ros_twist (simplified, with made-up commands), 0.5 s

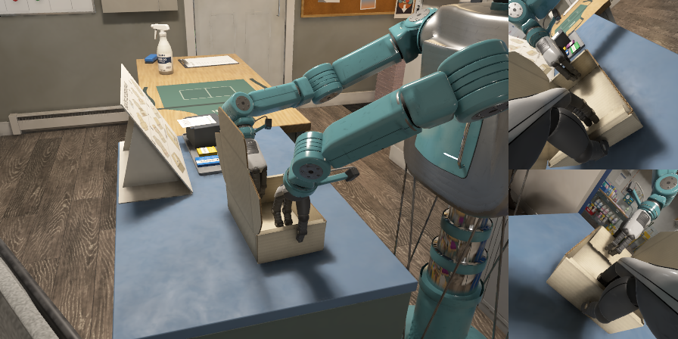R 558 -119 883, -1 5 -100, -4 100 5, 4, tips 15 37 124, 21 56 125, 5 57 125. L 534 92 902, -4 15 -99, -20 97 15, 34, tips 15 -25 123, 20 -71 124, 4 -77 124. Base. Camera 808 801 1430, -23 -86 -45, -97 26 0

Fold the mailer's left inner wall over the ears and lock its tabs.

right_twist: {linear: {x: 0.000, y: 0.000, z: 0.000}, angular: {x: 0.00, y: 0.00, z: 0.00}}
right_gripper: {position: 0.000}
right_thumb: {thumb_x: 0.000, thumb_y: 0.000, thumb_z: 0.000}
right_index: {index_x: 0.000, index_y: 0.000, index_z: 0.000}
right_middle: {middle_x: 0.000, middle_y: 0.000, middle_z: 0.000}
left_twist: {linear: {x: 0.000, y: 0.015, z: -0.023}, angular: {x: -0.11, y: -0.02, z: -0.07}}
left_gripper: {position: 0.000}
left_thumb: {thumb_x: 0.000, thumb_y: -0.023, thumb_z: -0.005}
left_index: {index_x: 0.001, index_y: 0.026, index_z: -0.005}
left_middle: {middle_x: 0.000, middle_y: 0.026, middle_z: -0.001}
cmd_vel: {linear: {x: 0.000, y: 0.000}, angular: {z: 0.000}}
